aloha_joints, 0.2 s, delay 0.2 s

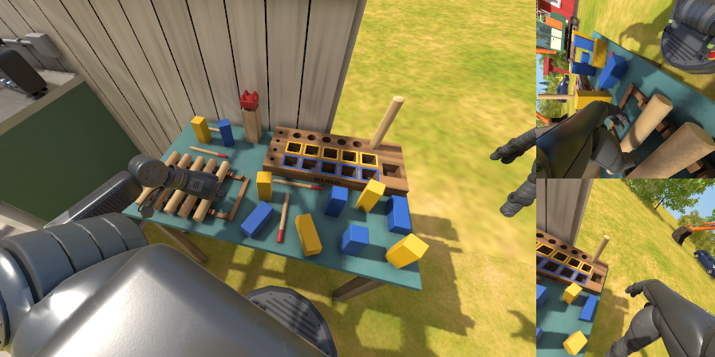R joints 84 46 -51 124 65 -108 63, 437 -182 333, 0 0 -100, 100 0 0, 96, tips 15 -12 123, 23 106 124, 6 106 125, -10 40 67, -21 39 60. L joints -40 47 33 126 74 -60 -85, 295 405 44, 44 29 -85, -25 95 19, 44, tips 15 -17 124, 23 -76 125, 6 -76 126, -10 -40 66, -21 -39 60. Torso joints 261. Base. Head 31 50. Camera 89 40 602, 50 32 -80, 51 -86 -3
[-0.691, 0.828, 0.578, 2.193, 1.291, -1.053, -1.481, 0.46, 0.015, -0.017, 0.124, 0.023, -0.076, 0.125, 0.006, -0.076, 0.126, -0.010, -0.040, 0.066, -0.021, -0.039, 0.060, 1.470, 0.806, -0.883, 2.166, 1.140, -1.884, 1.101, 1.00, 0.015, -0.012, 0.123, 0.023, 0.106, 0.124, 0.006, 0.106, 0.125, -0.010, 0.040, 0.067, -0.021, 0.039, 0.060, 0.261, 0.000, 0.000, 0.000, 0.534, 0.876]

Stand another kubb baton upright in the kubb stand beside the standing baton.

[-0.673, 0.827, 0.540, 2.154, 1.285, -1.028, -1.509, 0.46, 0.015, -0.017, 0.124, 0.023, -0.077, 0.125, 0.006, -0.076, 0.126, -0.010, -0.040, 0.066, -0.021, -0.039, 0.060, 1.470, 0.806, -0.884, 2.166, 1.140, -1.884, 1.101, 1.00, 0.015, -0.012, 0.123, 0.023, 0.106, 0.124, 0.005, 0.106, 0.125, -0.010, 0.040, 0.067, -0.021, 0.039, 0.060, 0.261, 0.000, 0.000, 0.000, 0.533, 0.876]
